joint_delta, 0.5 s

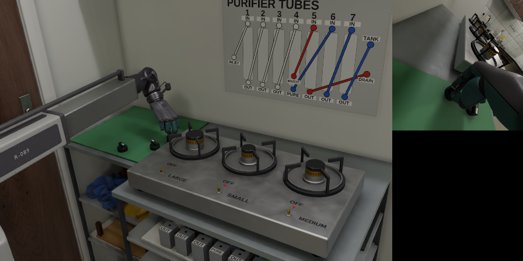R joints -3 91 311 -35 -102 105, 822 -64 39, 0 0 -100, -28 -96 0, 7, tips 16 37 121, 24 60 122, 7 58 123, -8 30 73, -16 31 64. Torso joints 578. Base. Camera -216 -939 706, 73 53 -44, 56 -82 -7

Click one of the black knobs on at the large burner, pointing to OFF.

R500513495497492488493t501518492i498492498m499489495r500498493l501499496 B500500500
